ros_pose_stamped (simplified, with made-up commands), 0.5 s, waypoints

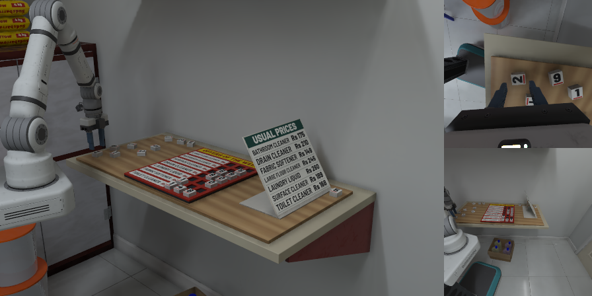R 360 318 922, 1 0 -100, 88 47 1, 47. Base. Camera -110 -1522 1501, 47 82 -31, 86 -50 -1
pose: {position: {x: 0.3598, y: 0.3183, z: 0.9215}, orientation: {x: 0.515, y: 0.857, z: 0.003, w: 0.004}}
gripper: {position: 0.0468}
base: {forward: 0.0000, left: 0.0000, turn_left: 0.000}

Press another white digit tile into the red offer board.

pose: {position: {x: 0.3593, y: 0.3236, z: 0.9127}, orientation: {x: 0.515, y: 0.857, z: 0.006, w: 0.002}}
base: {forward: -0.0001, left: 0.0000, turn_left: 0.000}
